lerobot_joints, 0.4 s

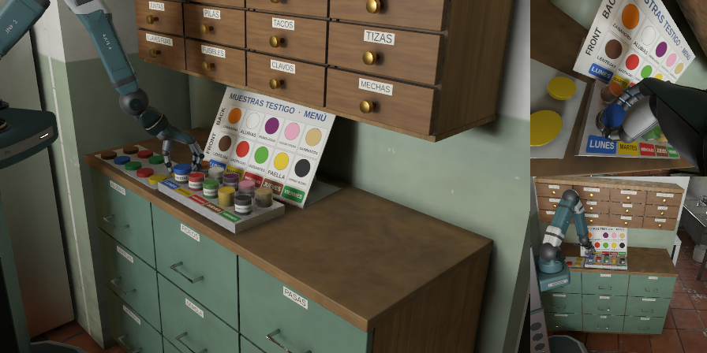R joints -36 35 127 -19 0, 448 298 919, 2 1 -100, 81 59 2, 47, tips 15 15 124, 21 77 125, 3 77 124. Torso joints 707. Base. Camera 1117 -1047 1500, -28 88 -38, 95 30 0
{"j1.pos": -35.8, "j2.pos": 34.5, "j3.pos": 126.9, "j4.pos": -19.5, "j5.pos": -0.4, "grip.pos": 49, "thumb_x.pos": 15.2, "thumb_y.pos": 15.1, "thumb_z.pos": 124.3, "index_x.pos": 21.5, "index_y.pos": 77.0, "index_z.pos": 125.1, "middle_x.pos": 3.4, "middle_y.pos": 76.9, "middle_z.pos": 123.9, "t1.pos": 707.1, "forward.pos": 0.0, "left.pos": 0.0, "turn_left.pos": 0.0}

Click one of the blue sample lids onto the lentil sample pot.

{"j1.pos": -35.9, "j2.pos": 34.6, "j3.pos": 126.8, "j4.pos": -19.4, "j5.pos": -0.3, "grip.pos": 59, "thumb_x.pos": 15.2, "thumb_y.pos": 10.7, "thumb_z.pos": 124.3, "index_x.pos": 21.5, "index_y.pos": 82.0, "index_z.pos": 125.1, "middle_x.pos": 3.9, "middle_y.pos": 82.4, "middle_z.pos": 125.0, "t1.pos": 707.4, "forward.pos": -0.1, "left.pos": 0.0, "turn_left.pos": 0.0}
